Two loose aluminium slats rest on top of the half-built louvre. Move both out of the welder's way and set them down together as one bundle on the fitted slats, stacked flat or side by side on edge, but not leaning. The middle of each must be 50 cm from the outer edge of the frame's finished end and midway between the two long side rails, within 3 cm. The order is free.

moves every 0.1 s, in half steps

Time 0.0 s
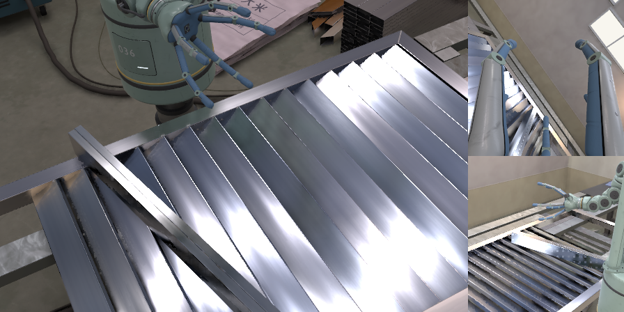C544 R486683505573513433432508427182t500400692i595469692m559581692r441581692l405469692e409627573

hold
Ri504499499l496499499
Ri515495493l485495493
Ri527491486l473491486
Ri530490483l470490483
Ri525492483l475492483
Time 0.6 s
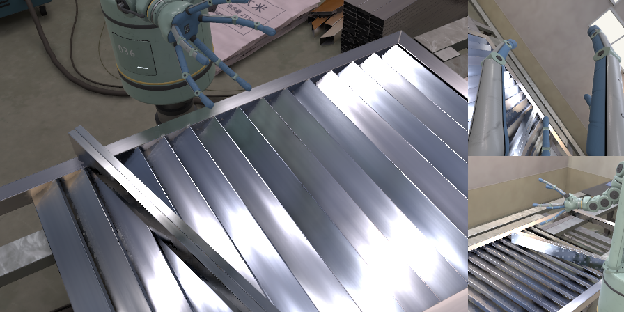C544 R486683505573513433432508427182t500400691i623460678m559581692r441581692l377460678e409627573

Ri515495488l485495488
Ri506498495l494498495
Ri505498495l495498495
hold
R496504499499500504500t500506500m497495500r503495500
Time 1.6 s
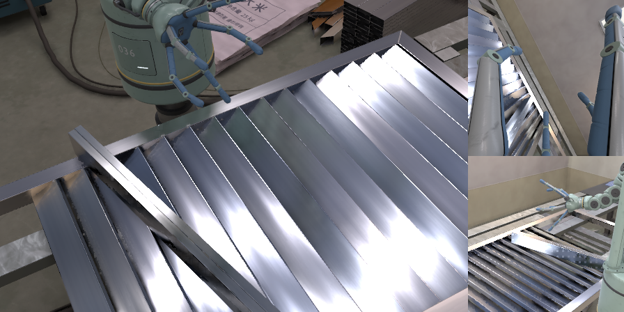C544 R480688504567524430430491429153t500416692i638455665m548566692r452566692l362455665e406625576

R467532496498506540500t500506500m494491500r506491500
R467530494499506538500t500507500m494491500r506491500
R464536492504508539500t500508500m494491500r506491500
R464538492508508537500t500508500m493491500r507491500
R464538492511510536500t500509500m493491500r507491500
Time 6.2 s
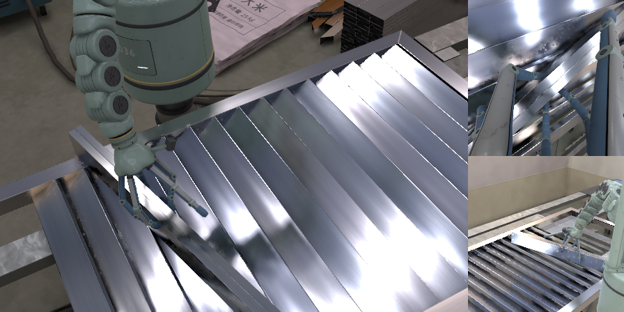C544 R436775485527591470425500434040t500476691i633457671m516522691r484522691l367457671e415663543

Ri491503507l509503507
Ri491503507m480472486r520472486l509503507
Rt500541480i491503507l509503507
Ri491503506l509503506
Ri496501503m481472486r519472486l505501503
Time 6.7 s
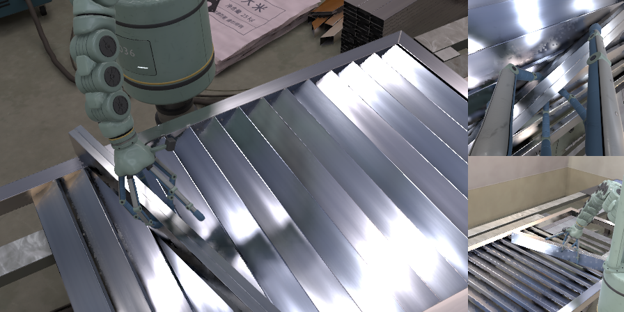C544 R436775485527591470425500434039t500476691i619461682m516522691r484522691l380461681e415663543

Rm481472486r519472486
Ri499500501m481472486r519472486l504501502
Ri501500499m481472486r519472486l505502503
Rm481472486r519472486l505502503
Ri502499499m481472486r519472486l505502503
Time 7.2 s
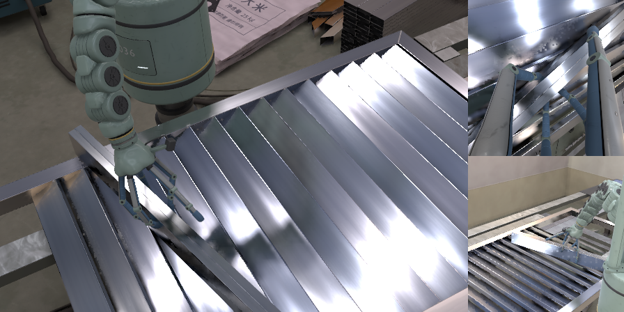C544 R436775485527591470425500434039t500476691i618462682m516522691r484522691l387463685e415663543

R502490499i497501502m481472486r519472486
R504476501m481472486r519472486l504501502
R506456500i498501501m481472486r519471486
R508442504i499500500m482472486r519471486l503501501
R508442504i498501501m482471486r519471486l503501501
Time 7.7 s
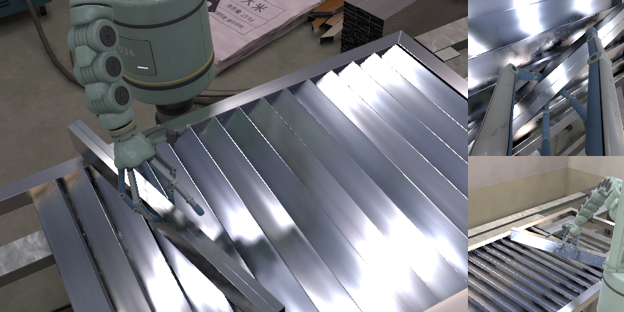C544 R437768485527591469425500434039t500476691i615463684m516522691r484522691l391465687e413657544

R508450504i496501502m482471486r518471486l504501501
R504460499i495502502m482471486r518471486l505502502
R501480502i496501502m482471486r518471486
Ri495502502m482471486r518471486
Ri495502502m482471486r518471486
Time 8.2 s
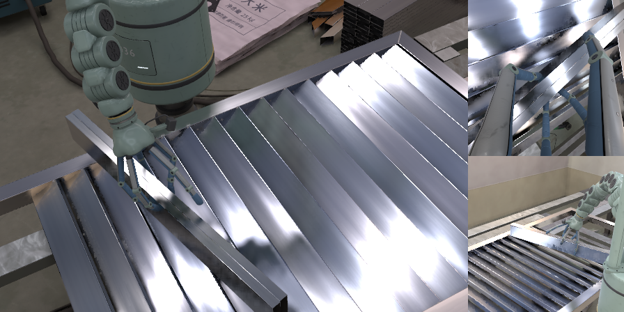C544 R438761486527591469425500434039t500476691i608465687m516522691r484522691l396466689e412651546

Rm482471486r518471486
Ri497501501m482471486r518471486
Rm482471486r518471486
Rm482471486r518471486
Rm483471486r517471486
Rm483471486r517471486
Rm483471486r517470486
Rm483471486r517470486
Rm483471486r517470486
Rm483471486r517470486
Rm483471486r517470486
Rm483470486r517470486
Rm483470486r517470486
Rm483470486r517470486
Rm483470486r516470486
Rm484470486r516470486
Rm484470486r516470486
Rm484470486r516470486
Rm484470486r516470486
Rm484470486r516469486
Rm484470486r516469486
Rm484470486r516469486
Rm484470486r516469486
R505494503m484470486r515469486
R523494507m484470486r515469486
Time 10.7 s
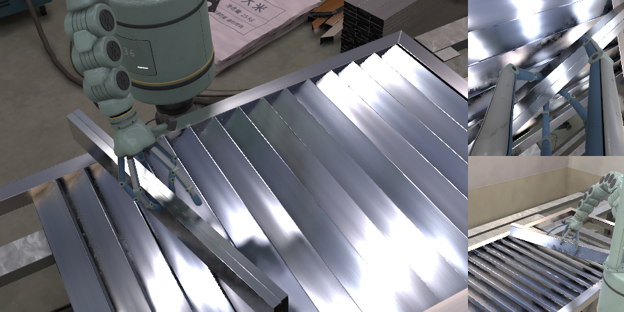C544 R439761486527591469425500434039t500476691i603467689m516522691r484522691l396466689e412651546

R545492515m484470486r515469486
R573490525m484470486r515469486
R591486530m485470486r515469486
R603486533m485469486r515469486
R604486532m485469486r515469486
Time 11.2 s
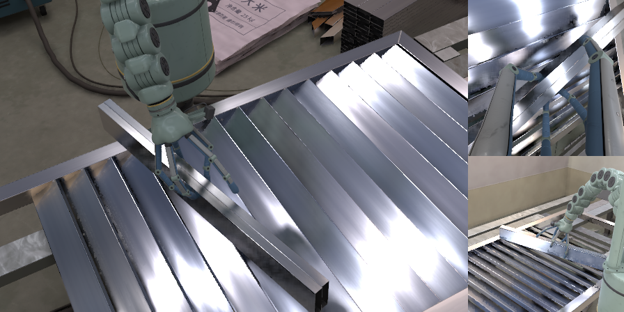C544 R461759493526591469425499434039t500476691i603467689m516522691r484522691l396466689e426646546

R605488534m485469486r515469486
R605490534m485469486r515469486
R605490534m485469486r515469486
R605492534m485469486r514468486
R605494534m485469486r514468486
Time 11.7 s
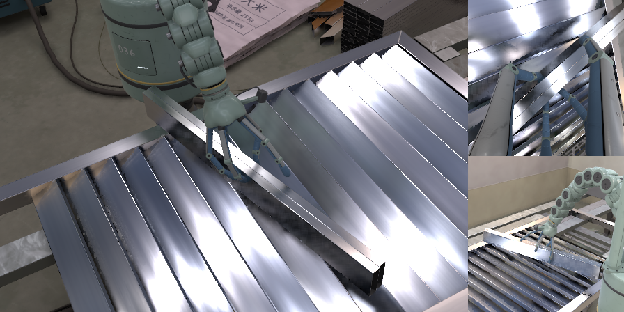C544 R489758502526592470425500434039t500476691i603467689m516522691r484522691l396466689e450643551

R604496532m485469486r514468486
R604498532m485469486r514468486
R605498534m486469486r514468486
R605502534m486469486r514468486
R603506535m486469486r514468486
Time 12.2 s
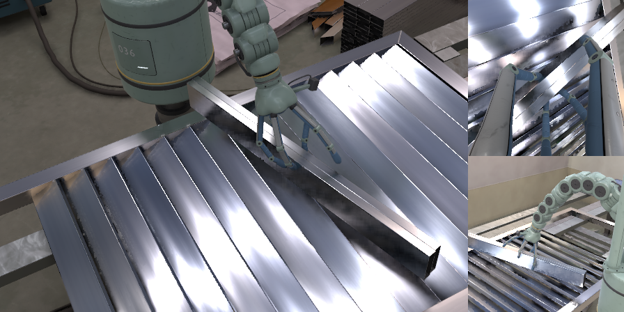C544 R517760511526592469425500434039t500476691i603467689m516522691r484522691l396466689e475645560

R603508533m486469486r514468486
R600512532m486469486r514468486
R588528527m486469486r513468486
R574544521m486469486r513468486
R547552515m486469486r513468486
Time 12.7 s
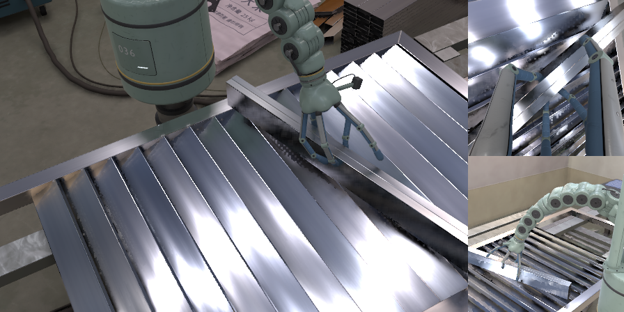C544 R540768518526592470425499434039t500476691i603467689m516522691r484522691l397466689e492657568

R523544507m486469486r513468486
R507532502m487469486r513468486
R502520499m487469486r513468486
R500508500t500541479m487469486r513467486
Rm487468486r513467486
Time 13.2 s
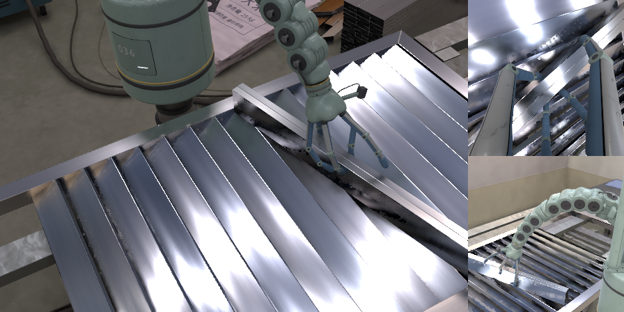C544 R542775519527591469425500434039t500476691i603467689m516522691r484522691l397466689e494664567

R498502501m487468487r513467487
Rt500541480m487468487r512467487
Rm487468487r512467487
Rm487468487r512467487
Rm487468487r512467487
R498502501m487468487r512467487
Rm487468487r512467487
Rm488468487r512467487
Rm488468487r512467487
Rm488468487r512467487
Rm488468487r512467487
Rm488468487r512467487
Rm488468487r511467487
Rm488468487r511467487
Rm488468487r511467487
Rm488468487r511467487
Rm488468487r511467487
Rm489468487r511467487
Rm489468487r511467486
Rm489468487r511467486
Rm489468487r511467486
Rm489468487r511467487
Rm489468487r510467487
Rm489468488r510467487
Rm489468488r510467487
Rm489468488r510467487
Rt500530487m490479492r510478492
Rt500509497m498493498r502493498
Rt500499500m500501500r500501500
Rt500499500m501501500r499501500
Rt500499500m501501500r499501500
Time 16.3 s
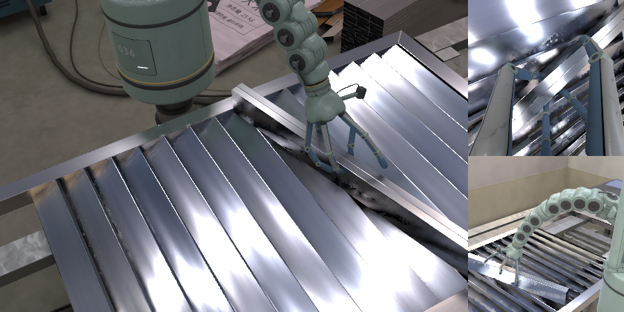C544 R542775519527591470425500434044t500473691i603467689m517524691r483524691l397466689e494664567

Rt500499500m501501500r499501500
Rt500493500i508497496m503505500r496505500l492498496
Rt500486500i519494490m508511500r492511500l483495491
Rt500483500i520494488m510513500r490514500l470490481
Rt500484500i519494487m510513500r490513500l476492484
Ri516495488m505507500r495507500l486495488
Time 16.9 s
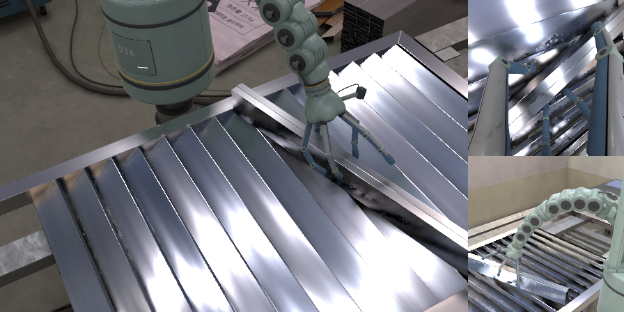C544 R542775519527591470425500434082t500454691i625459676m528538691r472539691l368457671e494664567

Ri511496491l495498495
Ri507498494l495498495
Rl497499497
Rl495498495
Rl495498495
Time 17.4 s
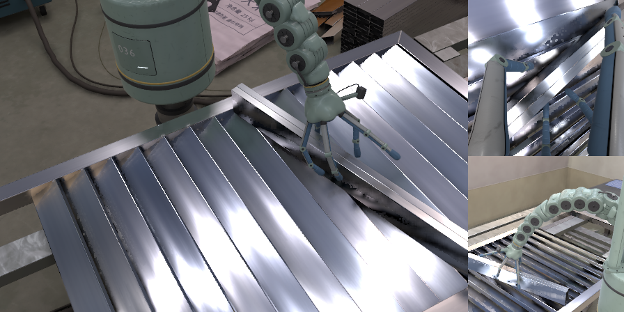C544 R542775519527591469425500434089t500449691i638455666m530541691r470541691l367457671e494664567

Rl495498495
Rl495498495
R499496503
R495478506
R492458509
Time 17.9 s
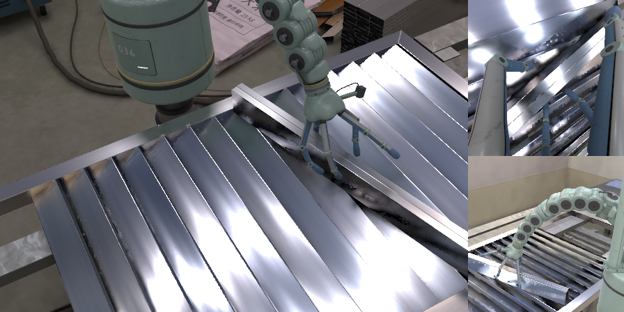C544 R541774520527591470425500434089t500449691i638455666m530541691r470541691l364456668e494663568

R488434514
R481420521
R475416529
R475420529
R479436526
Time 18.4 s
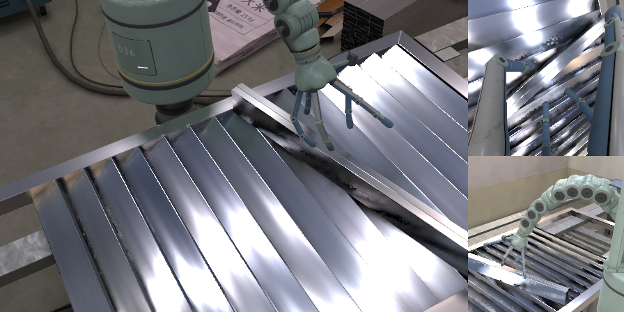C544 R537754525528591469425500434089t500449691i638455666m530541691r470541691l364456668e491643576

R483454518
R492476509
hold
hold
hold
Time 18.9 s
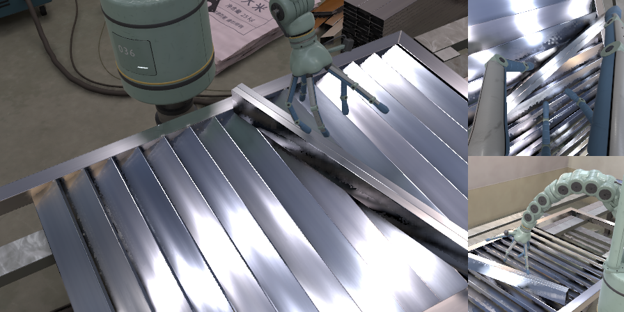C544 R534748528527591470425500434089t500449691i638455666m530541691r470541691l364456668e490637579

hold
R500500500
hold
R499498498
hold
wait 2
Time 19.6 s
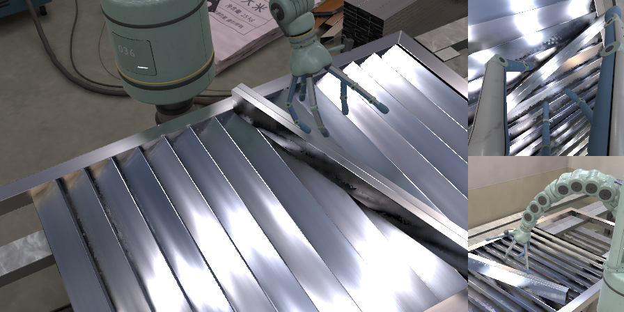C544 R534748527527591470425500434089t500449691i638455666m530541691r470541691l364456668e490637579

hold
hold
hold
hold
hold
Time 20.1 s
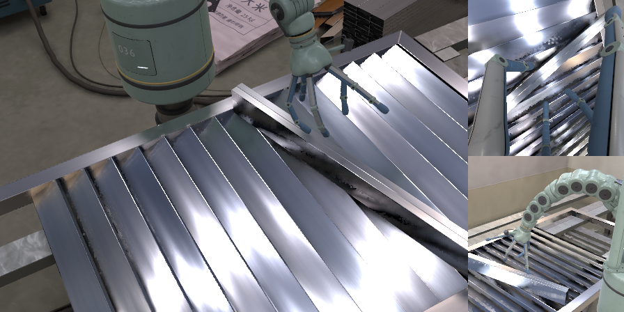C544 R534748527527591469425500434089t500449691i638455666m530541691r470541691l364456668e490637579

done
